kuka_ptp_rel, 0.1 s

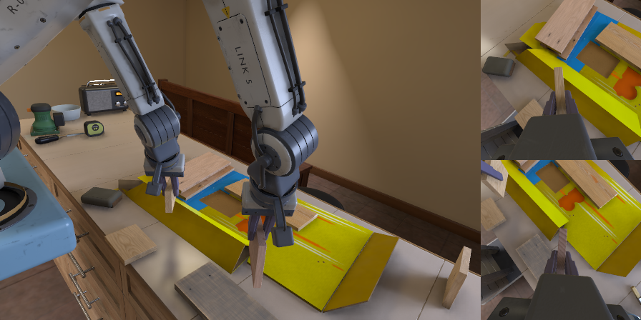R joints 37 35 121 52 32 -131, 644 -333 153, 29 31 -91, 73 -68 0, 13. L joints -51 47 106 -48 43 140, 633 -55 121, 34 38 -86, 75 -66 1, 15. Torso joints 879. Camera 290 -596 494, 68 62 -40, 70 -71 8

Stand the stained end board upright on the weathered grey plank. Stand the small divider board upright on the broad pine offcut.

R: PTP_REL {A1 1.78, A2 1.39, A3 1.09, A4 0.83, A5 -0.76, A6 -4.86}
R: GRIP(0.0)
L: PTP_REL {A1 -1.91, A2 0.56, A3 1.20, A4 2.32, A5 0.05, A6 3.52}
L: GRIP(0.0)
